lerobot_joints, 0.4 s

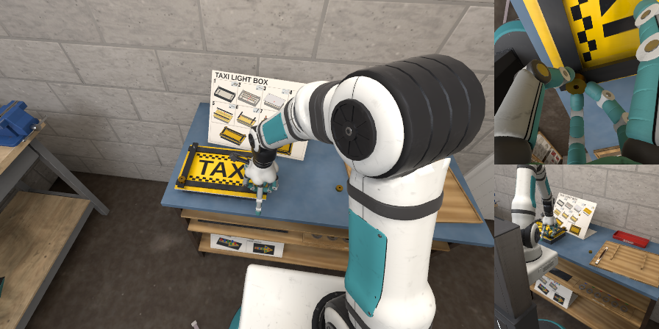R joints -28 22 121 0 36 98, 451 214 87, 1 1 -100, 35 -94 0, 20, tips 0 -17 146, 90 -29 145, 11 14 146, -11 16 146, -89 -29 145. Torso joints 718. Base. Head 8 53. Camera 15 199 796, 59 8 -80, 14 -99 0
{"j1.pos": -28.4, "j2.pos": 21.7, "j3.pos": 121.4, "j4.pos": 0.4, "j5.pos": 36.3, "j6.pos": 97.8, "grip.pos": 13, "thumb_x.pos": 0.0, "thumb_y.pos": -17.4, "thumb_z.pos": 146.0, "index_x.pos": 90.0, "index_y.pos": -29.3, "index_z.pos": 144.5, "middle_x.pos": 11.3, "middle_y.pos": 14.3, "middle_z.pos": 145.6, "ring_x.pos": -10.6, "ring_y.pos": 15.7, "ring_z.pos": 145.7, "little_x.pos": -89.4, "little_y.pos": -28.8, "little_z.pos": 145.2, "t1.pos": 718.2, "forward.pos": 0.0, "left.pos": 0.0, "turn_left.pos": 0.0, "pan.pos": 8.0, "tilt.pos": 53.1}

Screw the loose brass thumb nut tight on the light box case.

{"j1.pos": -28.3, "j2.pos": 21.6, "j3.pos": 121.3, "j4.pos": 0.3, "j5.pos": 36.7, "j6.pos": 146.4, "grip.pos": 3, "thumb_x.pos": 0.0, "thumb_y.pos": -4.5, "thumb_z.pos": 138.7, "index_x.pos": 89.7, "index_y.pos": -29.1, "index_z.pos": 144.7, "middle_x.pos": 3.0, "middle_y.pos": 6.4, "middle_z.pos": 139.7, "ring_x.pos": -4.6, "ring_y.pos": 4.4, "ring_z.pos": 139.0, "little_x.pos": -89.6, "little_y.pos": -29.4, "little_z.pos": 145.0, "t1.pos": 718.2, "forward.pos": 0.1, "left.pos": -0.1, "turn_left.pos": 0.0, "pan.pos": 7.9, "tilt.pos": 53.1}
